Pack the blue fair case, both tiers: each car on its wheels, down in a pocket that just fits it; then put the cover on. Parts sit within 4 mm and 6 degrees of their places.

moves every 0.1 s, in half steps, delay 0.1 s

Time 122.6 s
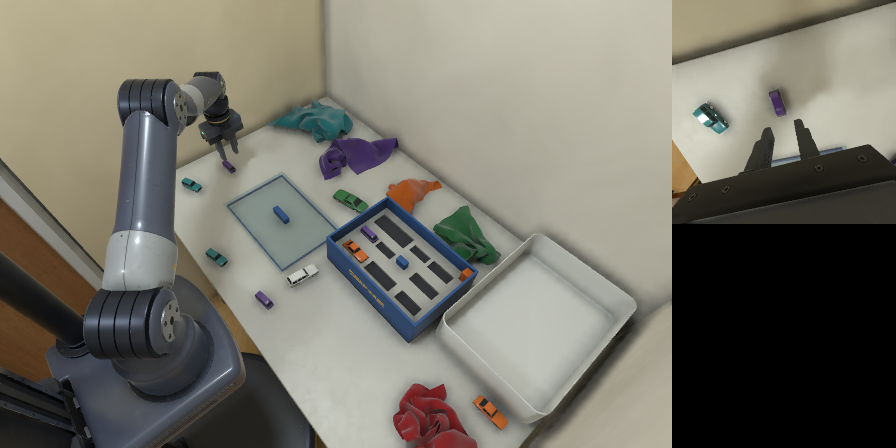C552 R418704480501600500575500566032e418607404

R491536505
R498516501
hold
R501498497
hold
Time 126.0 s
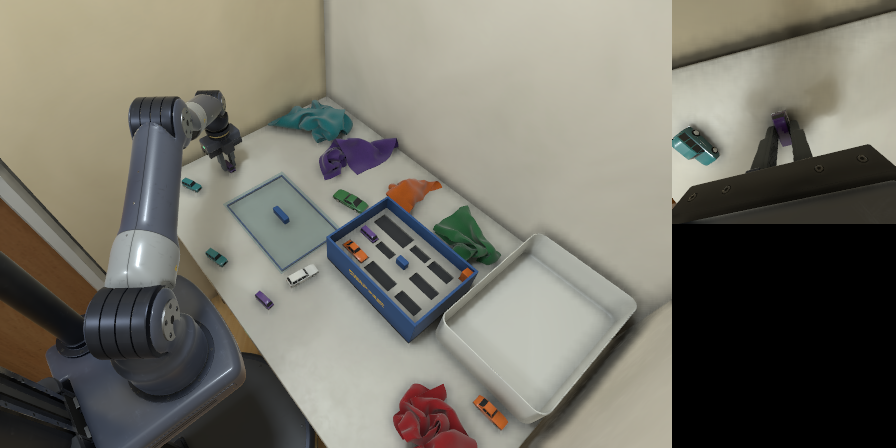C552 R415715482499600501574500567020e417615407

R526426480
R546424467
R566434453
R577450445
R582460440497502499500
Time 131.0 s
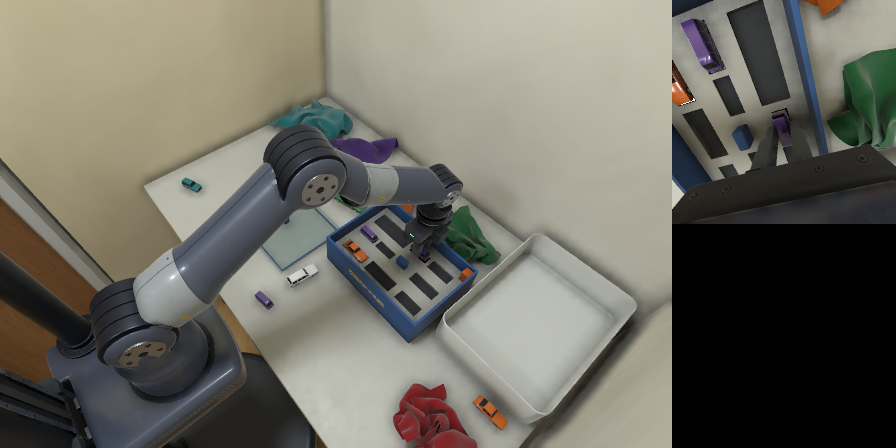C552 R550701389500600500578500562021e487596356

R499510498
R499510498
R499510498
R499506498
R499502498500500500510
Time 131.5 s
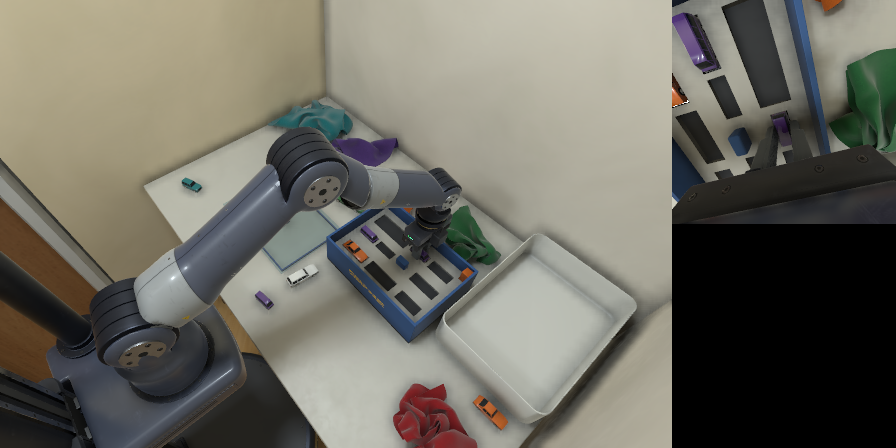C552 R550704389500600500578500562021e488598356

R499500498500500500506
hold
hold
hold
hold
R497486499
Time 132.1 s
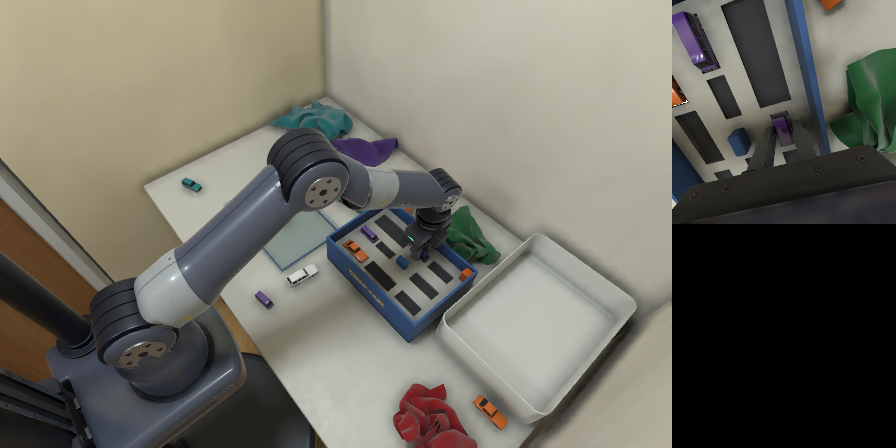C552 R551704389500600500578500562027e488598356

R495472498500502500500
R486462498500508500500
R471460497500518500500
R441462494500538500500
R415468492500556500500
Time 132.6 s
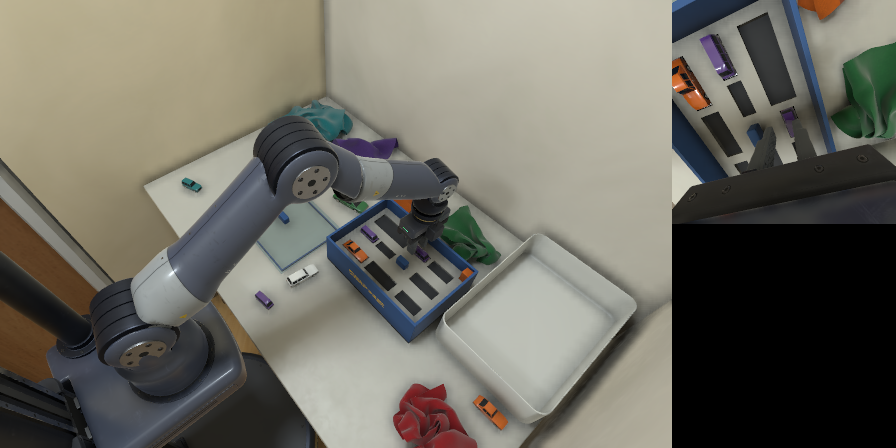C552 R546696389500600500585500553027e484592355

R402476489500564500500
R398482489500566500514
R396486490500568500500
R392490490500568500500
R393496489501568502500
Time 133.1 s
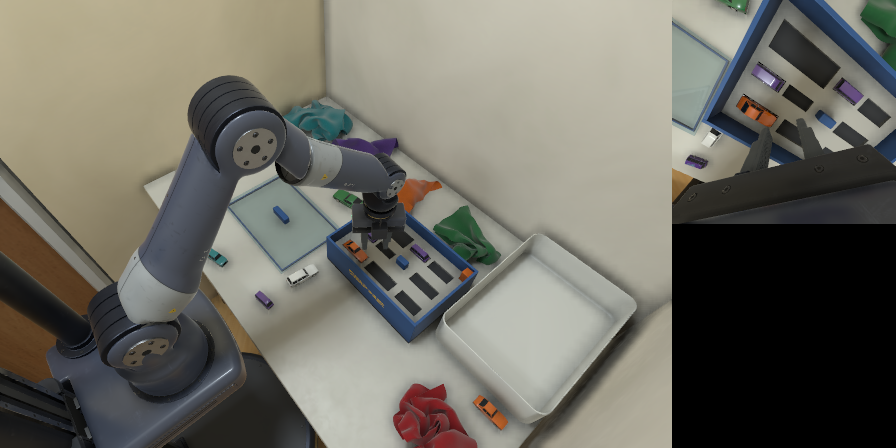C552 R515690386501600500599499487041e465572352

R396500490501568502500
R398508489501568502500
R396518490501568502500
R406534492499562503500
R417550491498556501500
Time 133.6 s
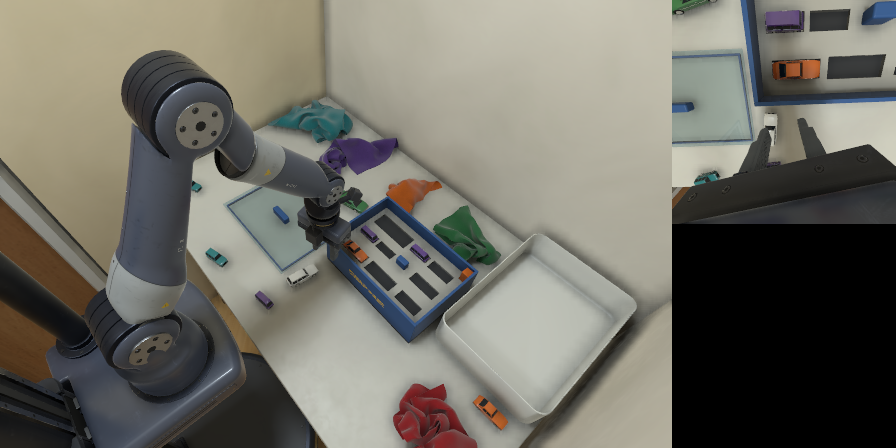C552 R490693384501600501576500435041e454566351

R433566492500544500500
R457570495501528502500
R478558496501516502500
R492536497
R497516499
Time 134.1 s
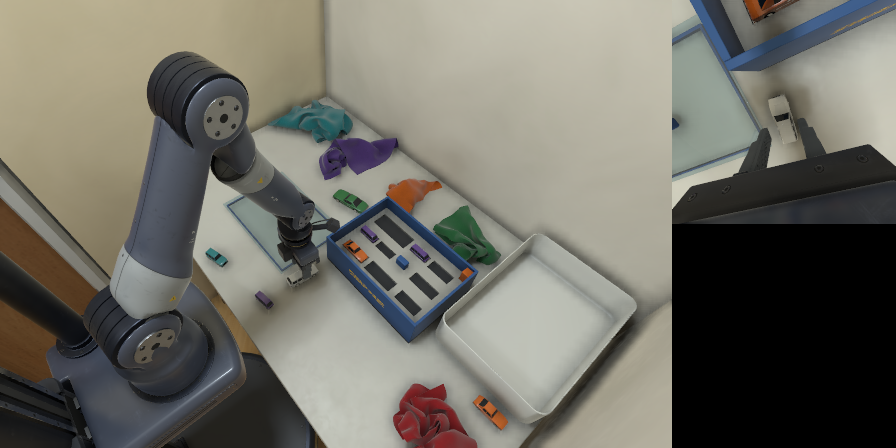C552 R477710383500600500553500415041e456572360

hold
hold
hold
R501506497
R504516498
R502522499
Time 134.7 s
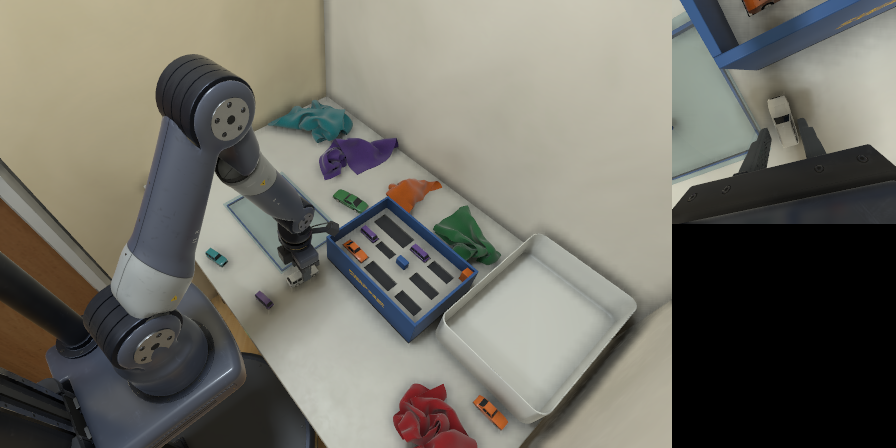C552 R477712383500600500553500415041e458573362

R499522498
R499518498
R500512500
hold
hold
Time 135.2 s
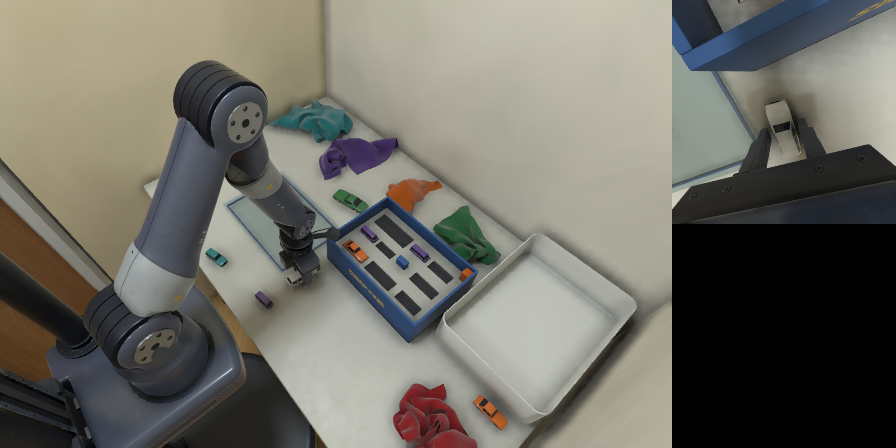C552 R477717383500600500553500415041e461577365

R501500497502498499460
hold
R499500498500500500500
hold
hold
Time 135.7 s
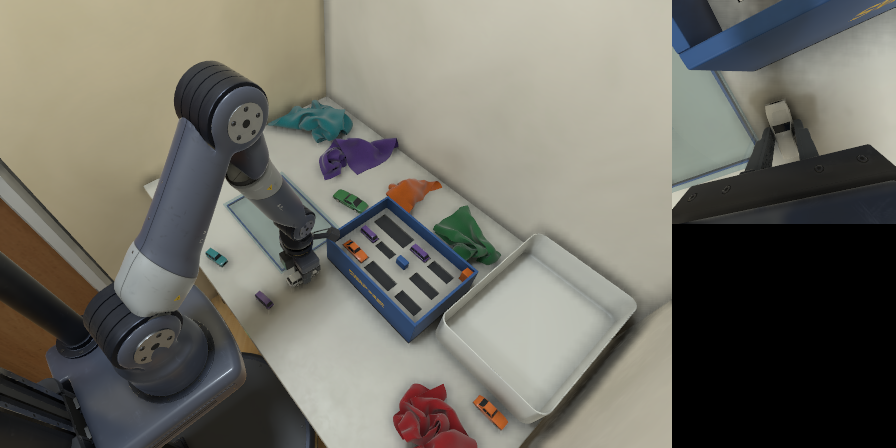C552 R477718383500600501554500416029e461577365

hold
R499486498
R501470497
R505444497500506500500
R512422496500512500500
R529412494500526500500
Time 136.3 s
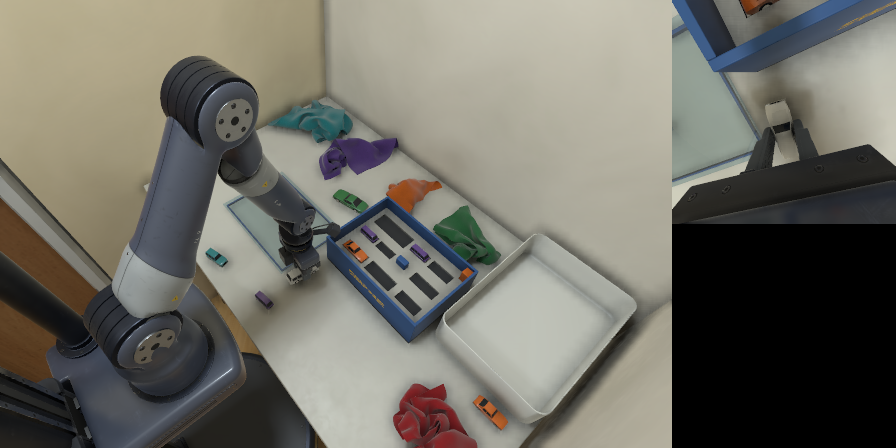C552 R478711383500600501552500415029e458573361

R546414490500542500500
R563428488500556500500
R574442487500566500500
R576460486498568501500
R578472485498570501500
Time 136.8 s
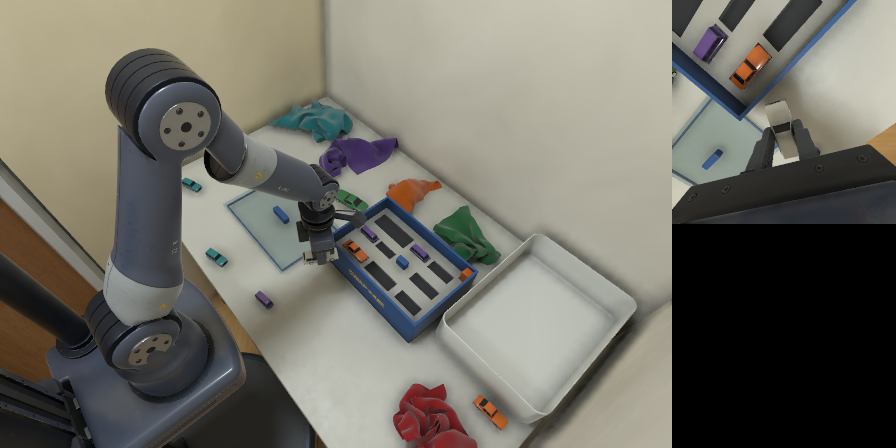C552 R492690381500600501511501401029e452564347

R580486486500572500500
R579498484499572498500
R579512484499572498500
R578526485501568497500
R562546489502556499500
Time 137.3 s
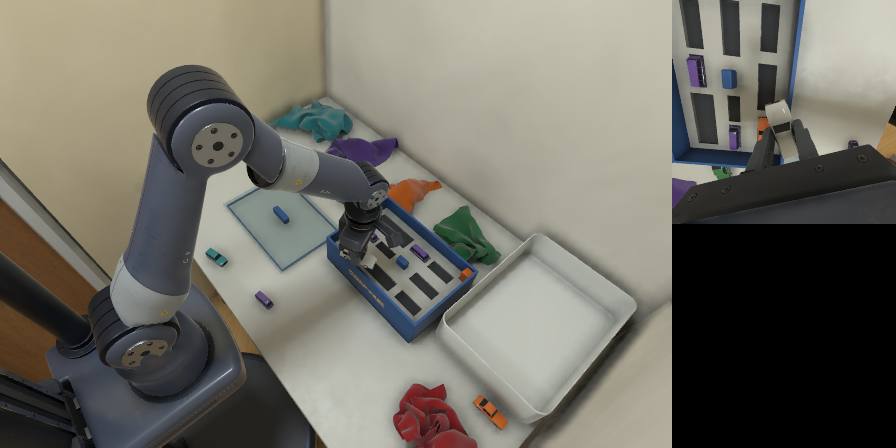C552 R514687377500600500446500416029e462569346

R545558491500542500500
R524552494499524498500
R508534498
R499516498
R499504498500500500500
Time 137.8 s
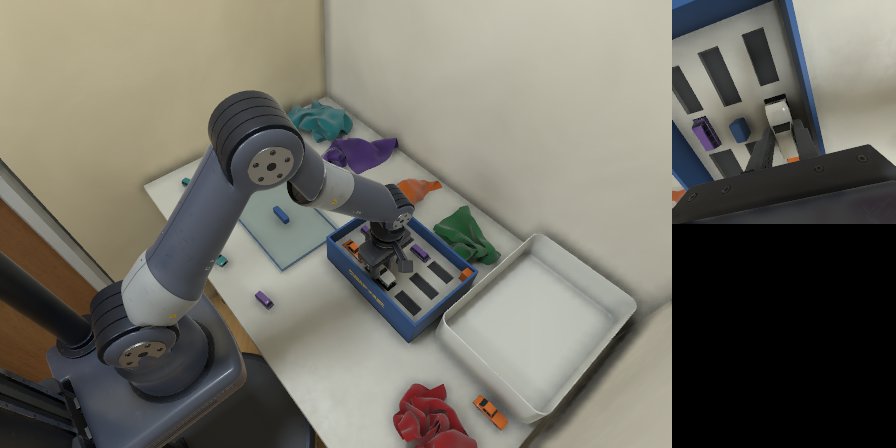C552 R524700375500600500421500438029e474578349

R499498498
hold
hold
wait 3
R501500497502500499505
R503502496
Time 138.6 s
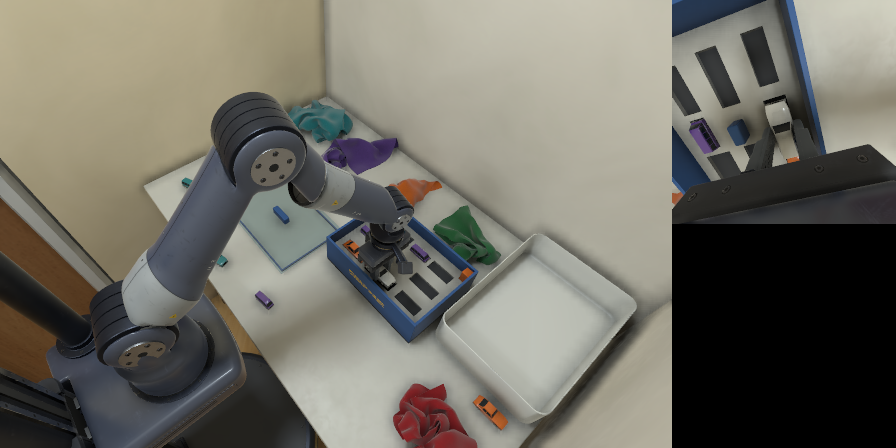C552 R525701375500600500421501438029e475578349

R501504497
R501508497
R499510498
R499510498
R497506499
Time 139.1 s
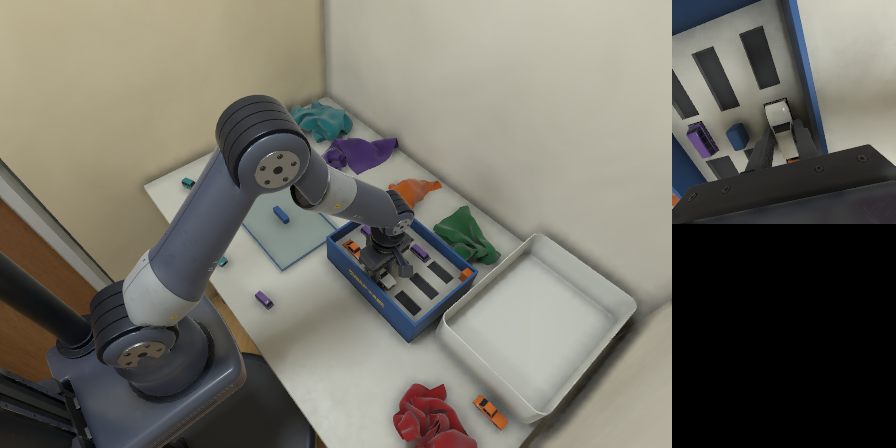C552 R525703374501600501421501438030e476580349

R499502498500500500510
R499500498500500500506
hold
hold
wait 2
R500486500
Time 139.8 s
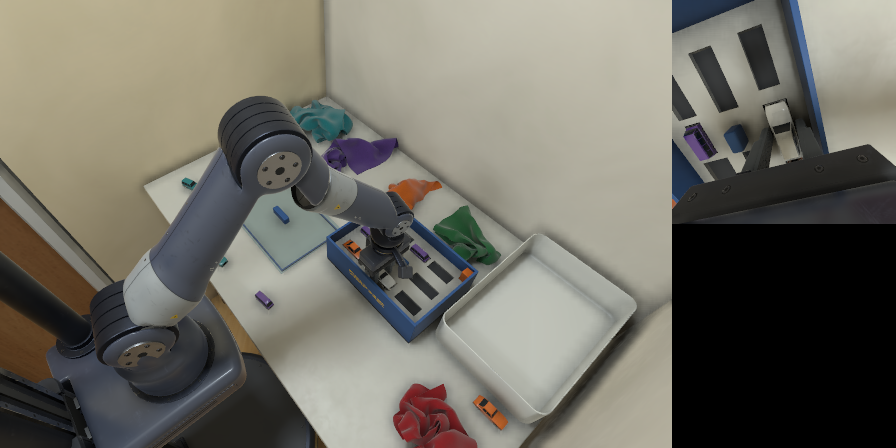C552 R525704374501600501421501438036e476580349

R497472499
R490454498
R479440497
R450446494500496500500
R419466490500494500496
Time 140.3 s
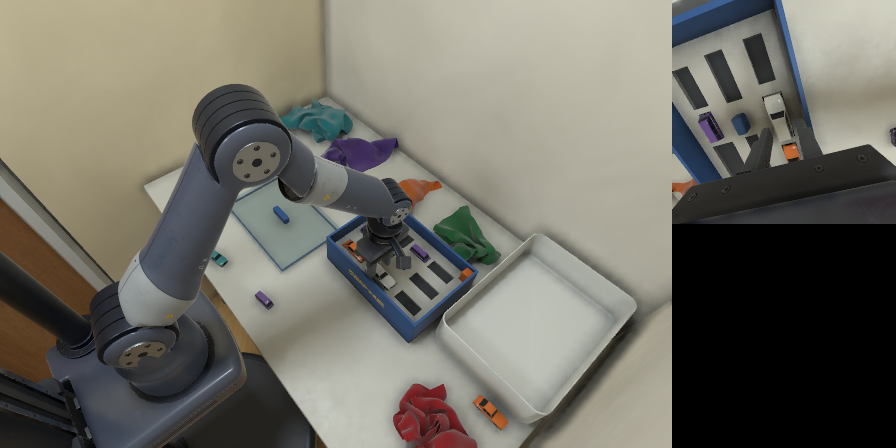C552 R519692374501600501422501437036e467572346

R404486488500494500500
R402498487500496500500
R400504488500496500500
R400508488499494503500
R402514487499494503500
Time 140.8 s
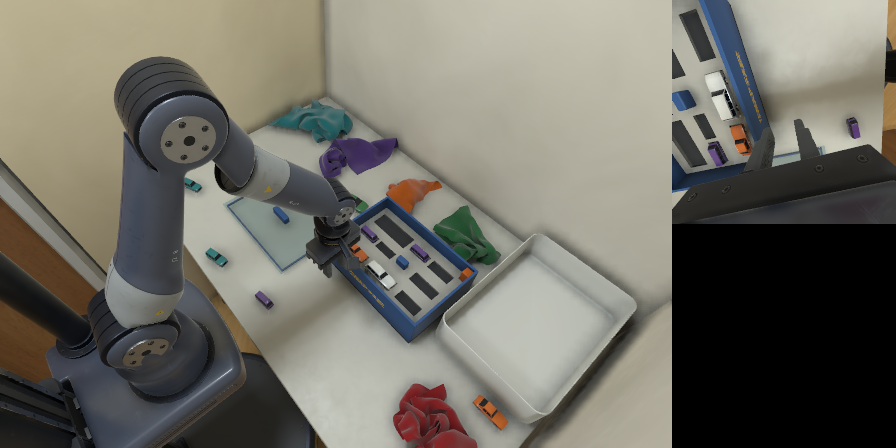C552 R495691371501600501425501434032e454564344

R402518487501494502500
R400522488500494500500
R404528488500496500500
R409534488501494502500
R413542488
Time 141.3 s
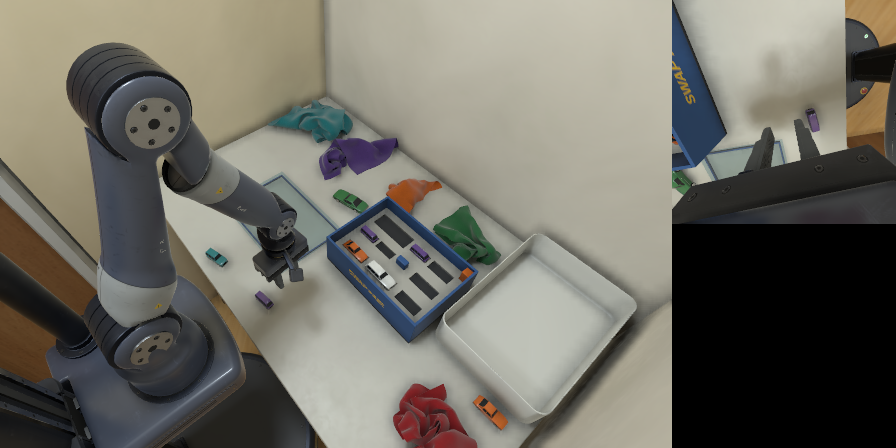C552 R465698368501600500429501430032e444561346

R430554491501496502500
R450560494
R474550497
R492534497
R499516498
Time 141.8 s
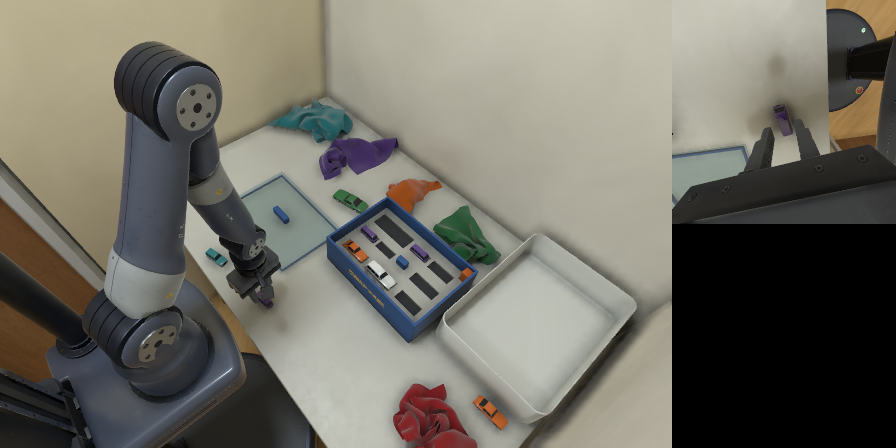C552 R454712366500600501430501428032e450569361

hold
hold
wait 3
R502500499
hold
hold
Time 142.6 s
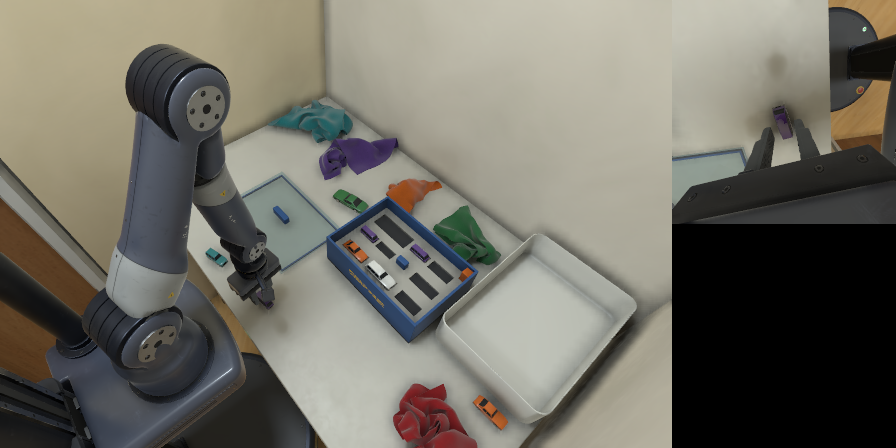C552 R454713367500600501430501428032e451570362

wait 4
R501504497
R503512496500498500500
R503518496
R501520497
R499516498
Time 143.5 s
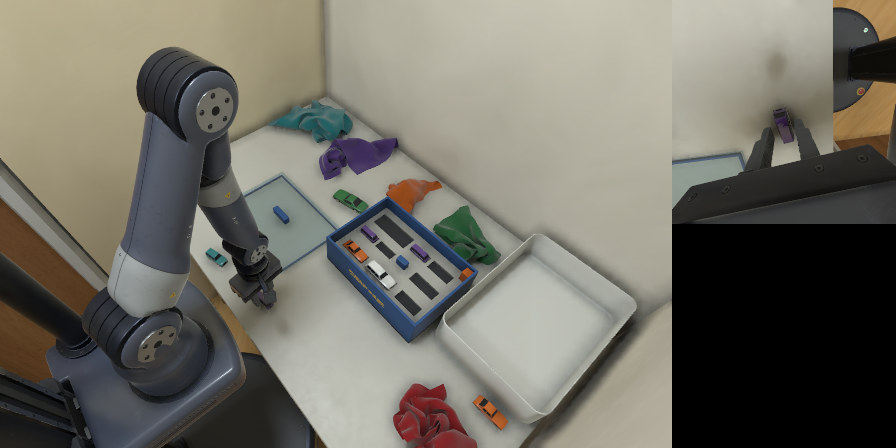C552 R454715366500600501431500428032e453572364

R500510500
hold
hold
R499500498500500500469
hold
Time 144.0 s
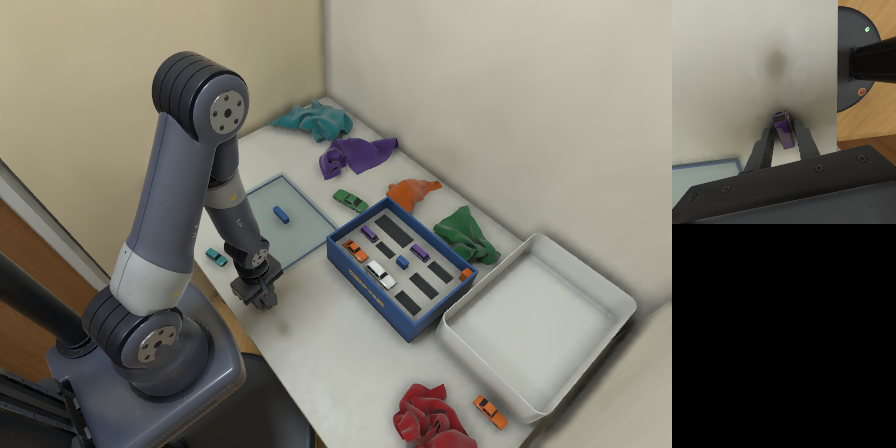C552 R454718366500600501431500428032e455574366

hold
hold
hold
hold
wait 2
R502486499
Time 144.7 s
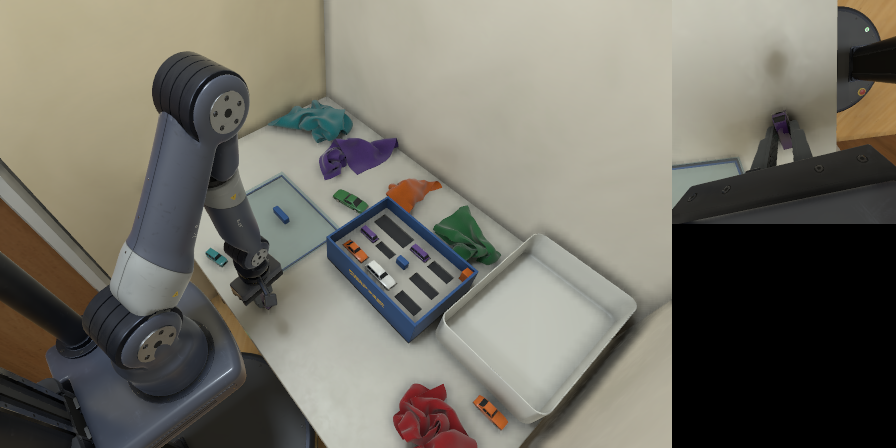C552 R454718366500600500431500428020e455575366

R505468502
R518446504500502500500
R534428510
R554426518500502500500
R570432523500504500500
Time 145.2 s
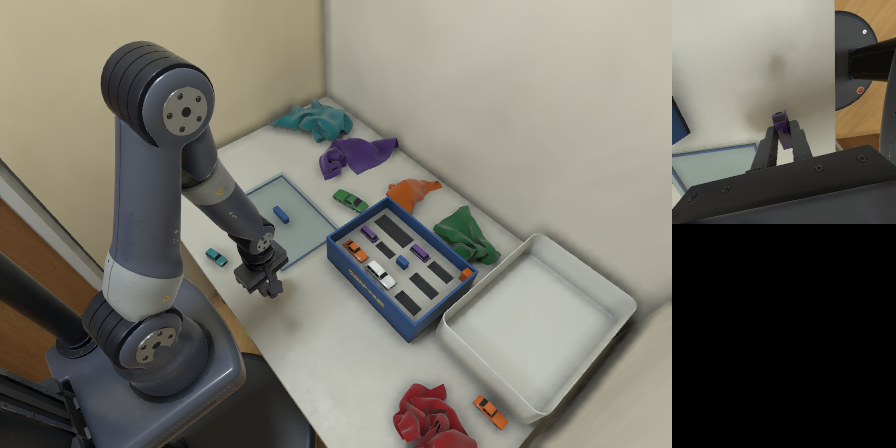C552 R460704368500600501430501428020e448565355

R583444527497506499500
R590456531499506498500
R596466534500506500500
R598476533500504500500
R600484534500504500500
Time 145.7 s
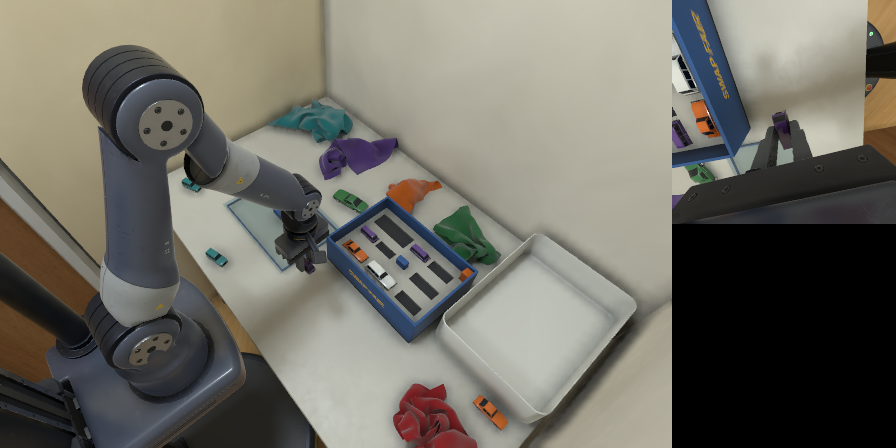C552 R487691378500600500426500432020e450563347

R598492533499506498500
R601498536501506497500
R599504535502506499500
R598514533
R592524532500504500500
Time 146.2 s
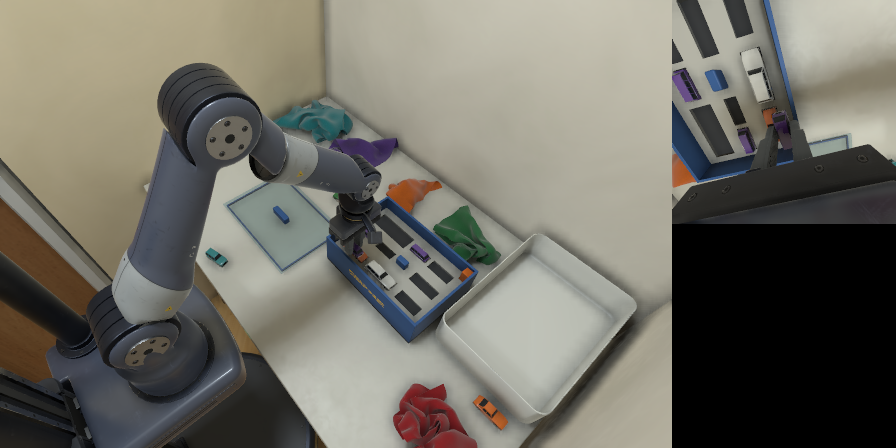C552 R514691387500600500423500436020e465573353

R579530527501506497500
R563534522501504497500
R540532513
R518526504
R504514500
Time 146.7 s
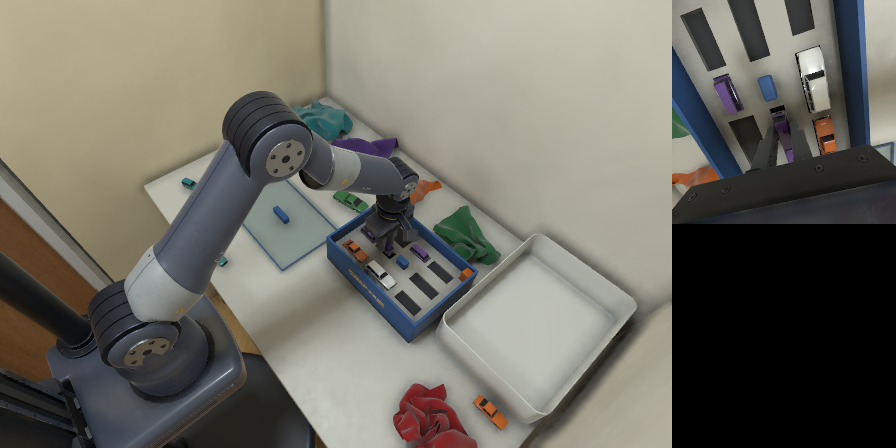C552 R529700393500600500422500438020e476584357

hold
hold
hold
hold
hold
R497498499
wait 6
R501500497500502500505
R503502496
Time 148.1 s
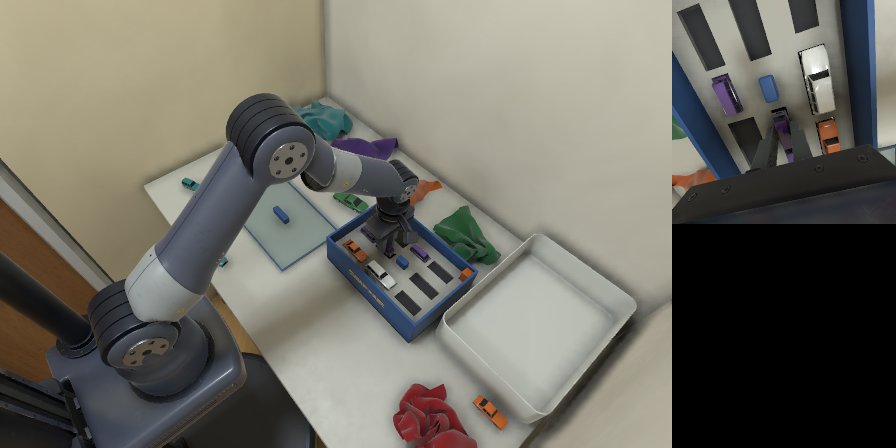C552 R529701393500600500422500438020e477585358

R501506497
R499508498
R499510498
R498510496
R499506498
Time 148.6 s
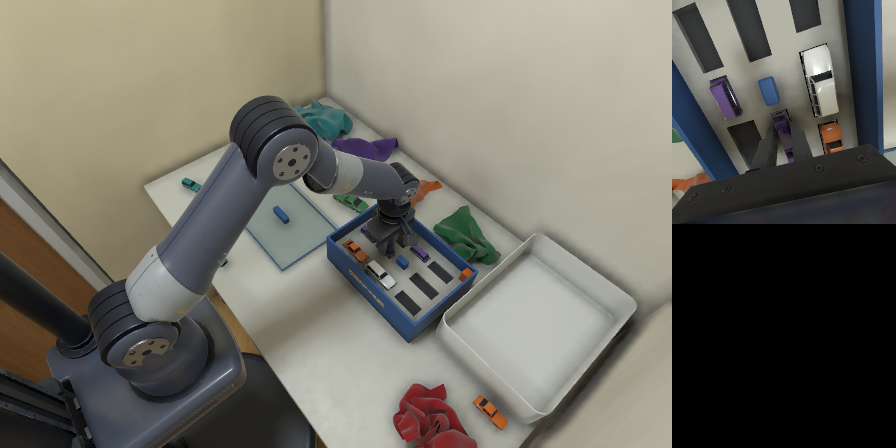C552 R530703393500600500421500439021e478587358

R497502499502500499510
R497500499502500499506
R499500498500500500500
hold
hold
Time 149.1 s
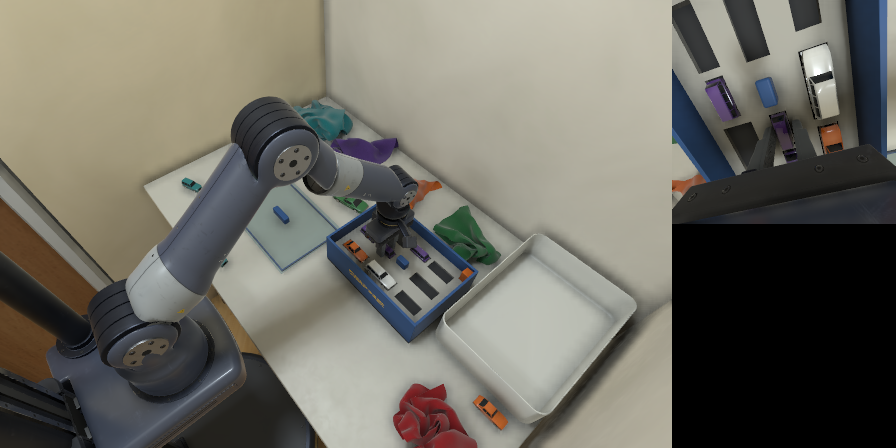C552 R530704392500600501421501439027e478587358

hold
R499484498
R496470500
R473460500500498500500
R449458501500496500500
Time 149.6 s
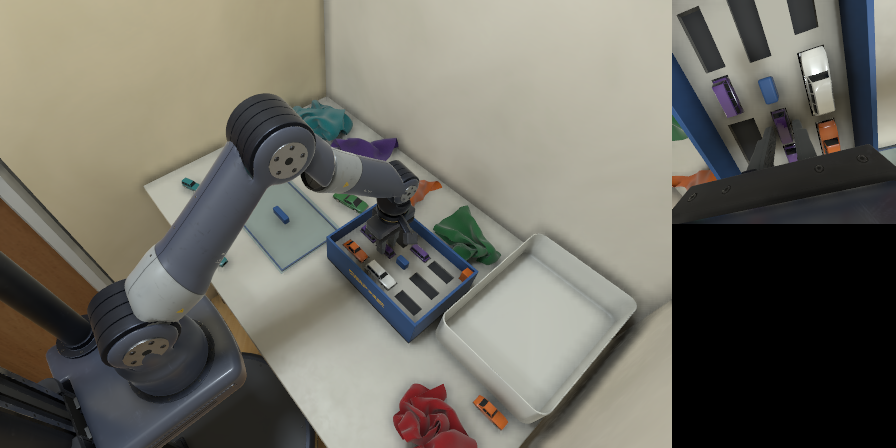C552 R527699393500600501421501438027e475583357

R420462502500494500500
R400472502500494500500
R389478503500492500500
R391484502500492500509
R389490503499492503500
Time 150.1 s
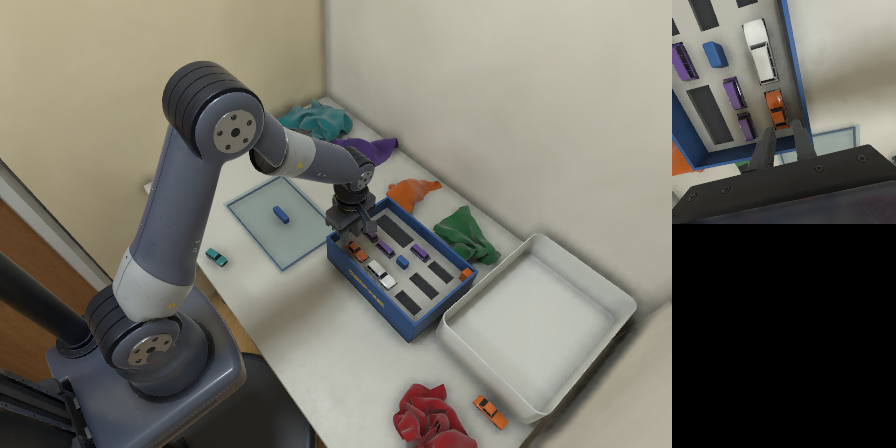C552 R501691394501600501426502433032e458570355

R389492503499492503500
R390494504500492500500
R390498504500492500500
R389502503501492502500
R389504503501492502500
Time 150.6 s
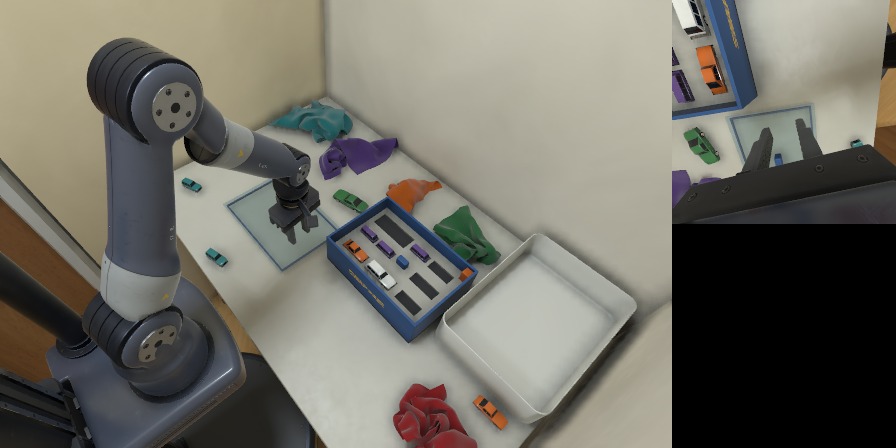C552 R473690395501600500430501428036e445564355

R392506503501492502500
R392510503499492503500
R392514503499492503500
R394520504501492502500
R394530504501492502500
